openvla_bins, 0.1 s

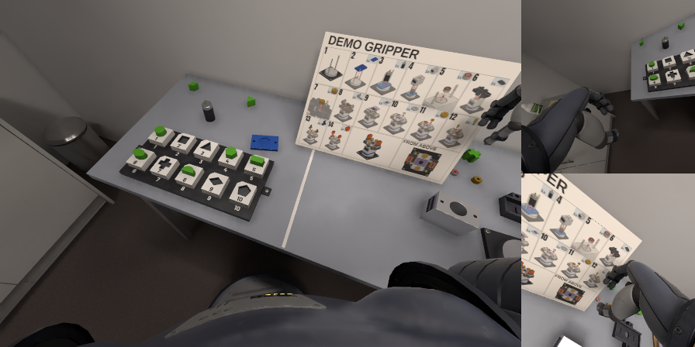R 480 -90 434, -1 54 84, 46 -75 49, 38, tips 15 20 124, 24 73 125, 6 73 125, -10 40 66, -22 39 59. L -499 -14 245, 0 54 84, 15 83 -54, 37, tips 15 -21 124, 24 -73 126, 6 -73 126, -10 -41 66, -21 -39 60. Base. Camera 505, 0 -55 -84

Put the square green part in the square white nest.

152 130 127 128 144 152 101 128 128 128 128 128 128 128 128 128 128 128 128 128 128 128 128 128 128 128 128 128 99 128 128 128 128 128 128 128 128 128 128 128 128 128 128 128 128 128 128
